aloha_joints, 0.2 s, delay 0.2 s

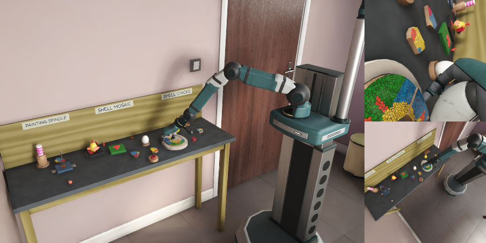R joints 51 68 78 -12 -43, 497 -550 31, -15 -47 -87, 95 -30 0, 22, tips 15 21 125, 15 72 126, 6 44 64. Torso joints 719. Base. Camera 1323 921 924, -49 -77 -42, -84 54 0
[0.882, 1.193, 1.354, -0.208, -0.757, 0.23, 0.015, 0.021, 0.125, 0.015, 0.072, 0.126, 0.006, 0.044, 0.064, 0.719, 0.000, 0.000, 0.000]

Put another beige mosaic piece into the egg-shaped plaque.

[0.882, 1.193, 1.354, -0.207, -0.757, 0.27, 0.015, 0.019, 0.125, 0.015, 0.074, 0.126, 0.006, 0.044, 0.064, 0.719, 0.000, 0.000, 0.000]
